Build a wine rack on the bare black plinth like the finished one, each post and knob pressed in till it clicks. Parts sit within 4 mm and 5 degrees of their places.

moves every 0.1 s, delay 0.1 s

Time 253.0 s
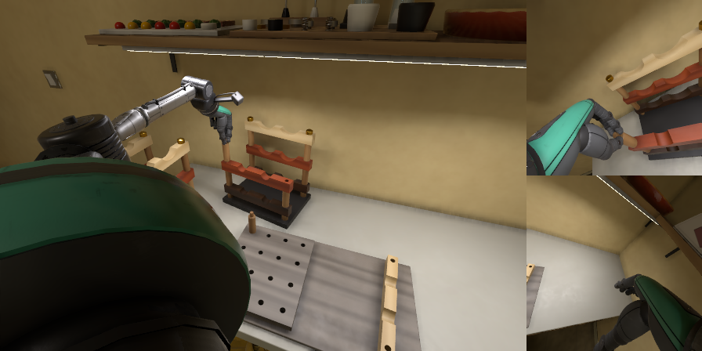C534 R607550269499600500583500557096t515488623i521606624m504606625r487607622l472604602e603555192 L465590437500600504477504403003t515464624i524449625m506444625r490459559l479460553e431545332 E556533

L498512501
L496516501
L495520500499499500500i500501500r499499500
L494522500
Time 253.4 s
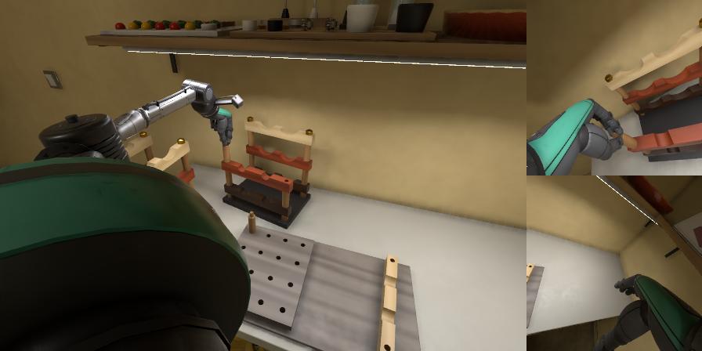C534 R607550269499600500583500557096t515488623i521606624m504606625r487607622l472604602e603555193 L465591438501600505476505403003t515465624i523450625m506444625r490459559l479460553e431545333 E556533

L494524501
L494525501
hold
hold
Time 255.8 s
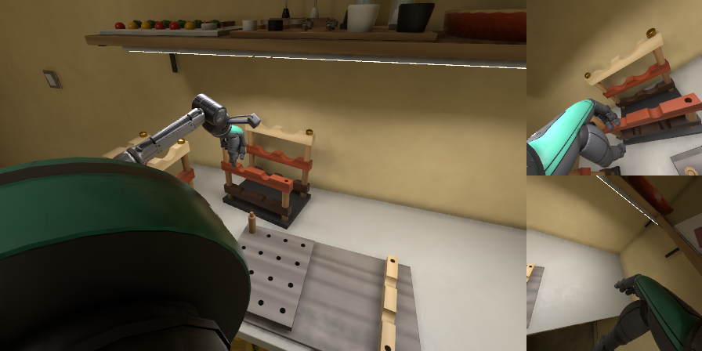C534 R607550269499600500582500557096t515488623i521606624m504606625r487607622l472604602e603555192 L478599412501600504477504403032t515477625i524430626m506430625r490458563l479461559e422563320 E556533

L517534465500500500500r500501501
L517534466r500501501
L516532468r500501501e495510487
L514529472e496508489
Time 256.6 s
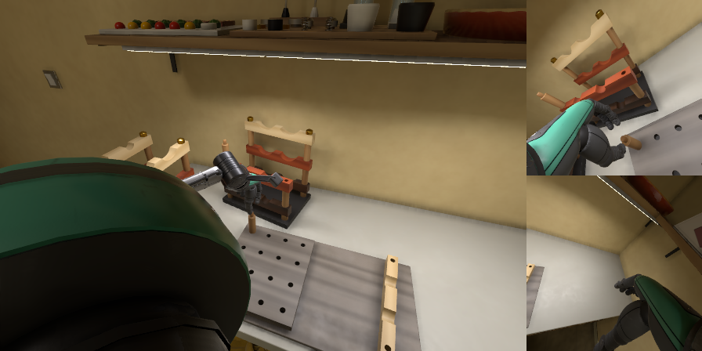C534 R607550269499600500583500556096t515488623i521606624m504606625r487607622l472604602e603555192 L490622389500600504477504403032t515477625i524430626m506430625r490459565l478461559e417573309 E556533

hold
L500500500
L500501500t500496500i500505500m500503500
L497506501t500494500i500507500m500505500
L495512501499500500500i500507500
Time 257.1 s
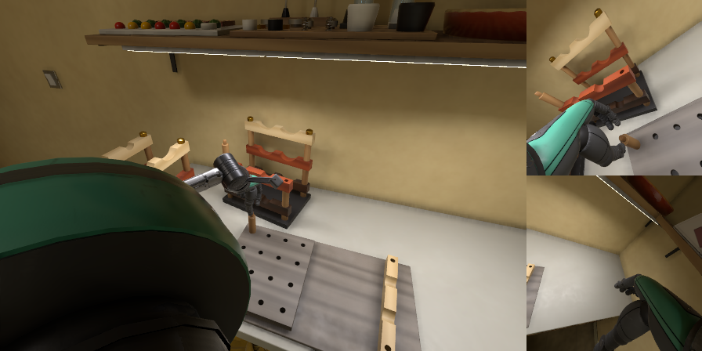C534 R607550269499600500583500557096t515488623i521606624m504606625r487607622l472604602e603555192 L489624389500600504477504403026t515474625i524434626m506432625r490459565l478461559e417574309 E556533

L496514500t500495500i500507499m500505500
L499512500t500495500i500507499m500505500
L500508500i500506500m500505500
Lt500495500i499505500m500505500
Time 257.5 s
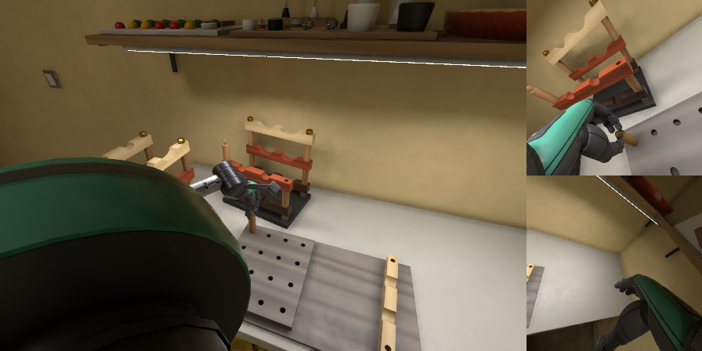C534 R607550269499600500583500557096t515488623i521606624m504606625r487607622l472604602e603555192 L489629389500600503477503403013t515468625i524443625m506438625r490459565l478461559e418575308 E556533

L500501500t500495500i499505500m500505500
Lt500495500i500506500m500505500
Lt500495500m500505500
Lt500497499i500501499m500501499
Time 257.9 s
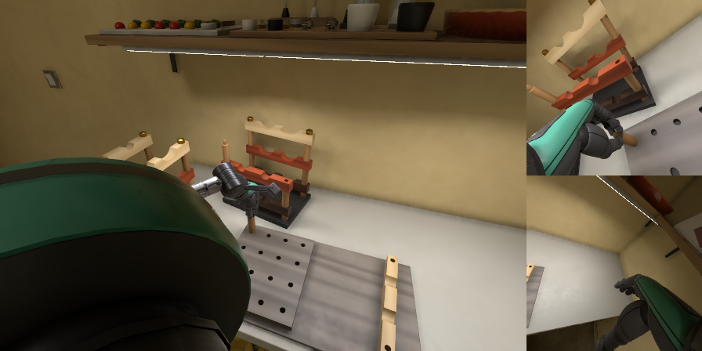C534 R607550269499600500583500557096t515488623i521606624m504606625r487607622l472604602e603555192 L489629389500600503477503403005t515465625i524447626m506442626r490459565l478461559e418575308 E556533

L500498500t501493497i499501498m500502498r500500498l501500498
L500491500r500500497
L501482500t501493498i499503499m500505498l501500497
L504474502500499500500t500494499r500500497e500492506
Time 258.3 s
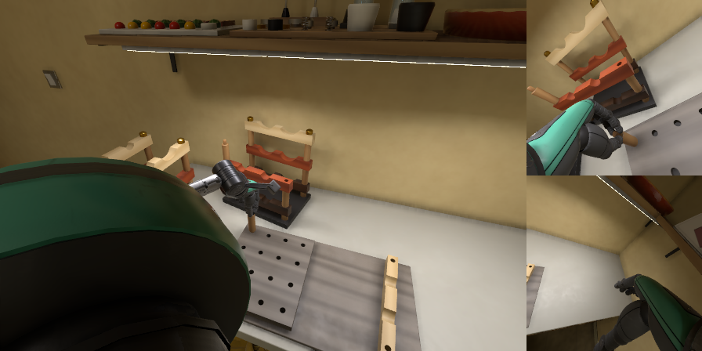C534 R607550269499600500583500557096t515488623i521606624m504606625r487607622l472604602e603555192 L489625389501600503477503403003t515463624i524447625m506442625r490459563l479461557e418574308 E556533

L509468505500498500500i499504499r500500497l500500498e504490513
L515461508500498500500e508487520
L520456511500498500500t500493498r500499498l500499498e513484526
L523453513500497500500e515478529
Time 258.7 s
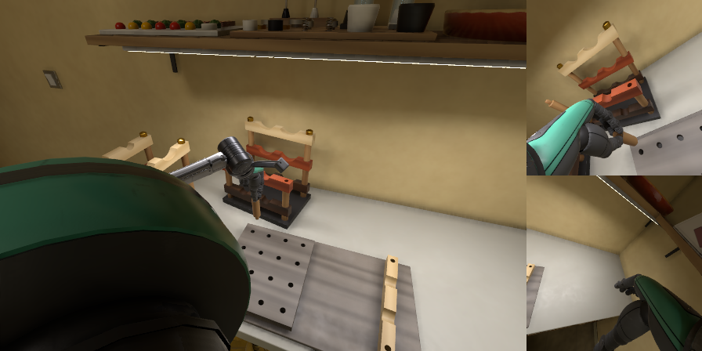C534 R607550269499600500583500556096t515488623i521606624m504606625r487607622l472604602e603555192 L493612392501600503480503402003t515463625i524448625m506443625r490460560l479461555e419571313 E556533

L523453512500497500500e516473529
L522454512500497500500e517468528
L524456512500497500500e518461527
L529467514500497500500e520447526
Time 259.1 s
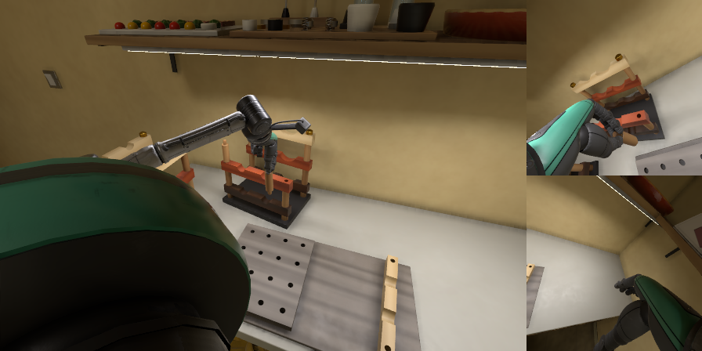C534 R607550269499600500583500556096t515488623i521606624m504606625r487607622l472604602e603555192 L503591398500600503484503401003t515463625i524448625m506443625r490459559l479460554e426559326 E556533

L532480517500496500500
L526494514500497500500
L517502509501498500500
L508504504
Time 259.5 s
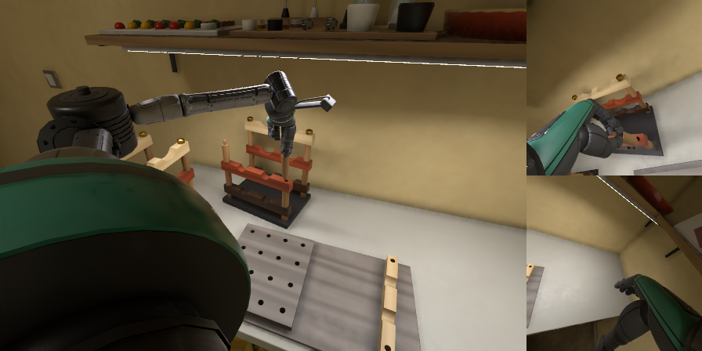C534 R607550269499600500583500556096t515488623i521606624m504606625r487607622l472604602e603555192 L514584405500600503489503401003t515463625i524448625m506443625r490459559l479460554e436536335 E556533

L501502501500500499500
L499500500
hold
L500500500
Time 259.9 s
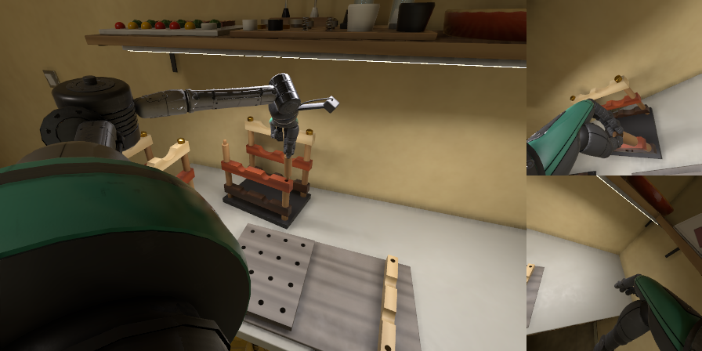C534 R607550269499600500583500557096t515488623i521606624m504606625r487607622l472604602e603555192 L516585405500600503490503401003t515463625i524448625m506443625r490459559l479460554e439533336 E556533

L498502501
L495503503
L496502502
L498501500
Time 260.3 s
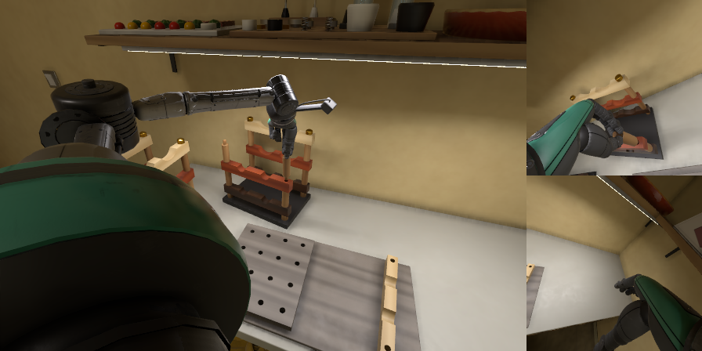C534 R607550269499600500583500556096t515488623i521606624m504606625r487607622l472604602e603555192 L514586406500600503490503401003t515463625i524448625m506443625r490459559l479460554e438534336 E556533

hold
hold
L501500500
L501502500
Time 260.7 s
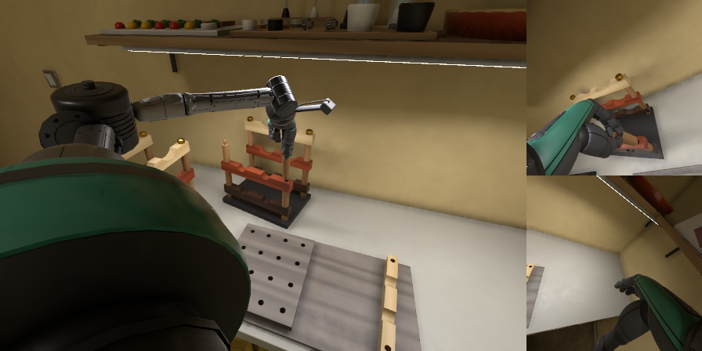C534 R607550269499600500583500557096t515488623i521606624m504606625r487607622l472604602e603555192 L514586406500600503490503401003t515463625i524448625m506443625r490459559l479460554e438534336 E556533

L500504500
L500505500
L501506500
L503506500
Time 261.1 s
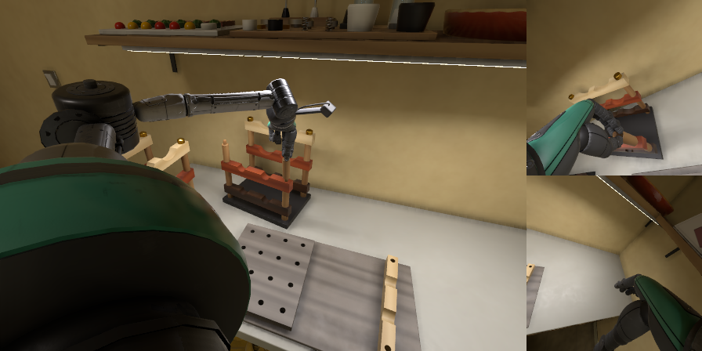C534 R607550269499600500583500557096t515488623i521606624m504606625r487607622l472604602e603555192 L514588406500600503490503401003t515463625i524448625m506443625r490459559l479460554e438534336 E556533

L503504500
hold
hold
hold
L500502500
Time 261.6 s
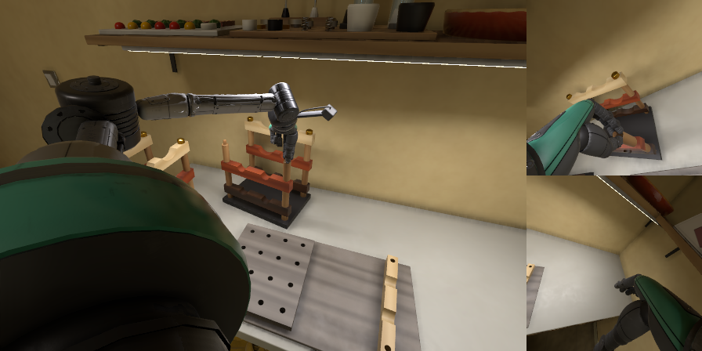C534 R607550269499600500583500557096t515488623i521606624m504606625r487607622l472604602e603555192 L515590406500600503490503401003t515463625i524448625m506443625r490459559l479460554e439533336 E556533

L500506500
L499511500
L497516501
L495520501i500501500l500499499
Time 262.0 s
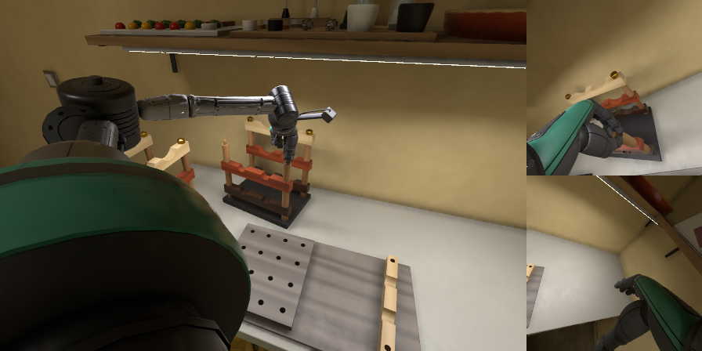C534 R607550269499600500583500557096t515488623i521606624m504606625r487607622l472604602e603555193 L516591407501600505490505401003t515463625i524449625m506443625r490459559l479460554e439533337 E556533

L495522501i499502500
L495523501
L495525502
hold
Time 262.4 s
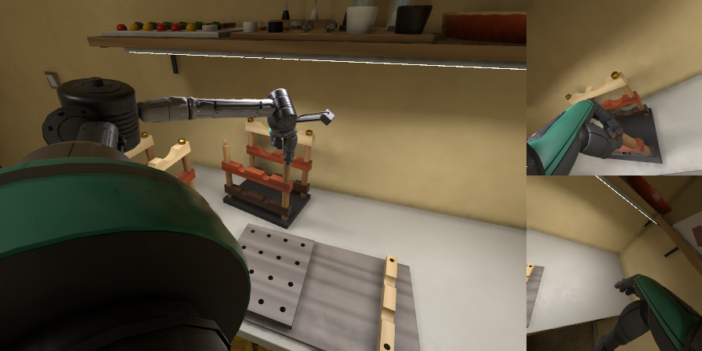C533 R607550270500600501583500557096t515488623i521606624m504606625r487607622l472604602e603555194 L516591408502600506489507401002t515464625i523450625m506444625r490459559l478459553e439533338 E556533

hold
hold
L496516500
L497508499
L499502500
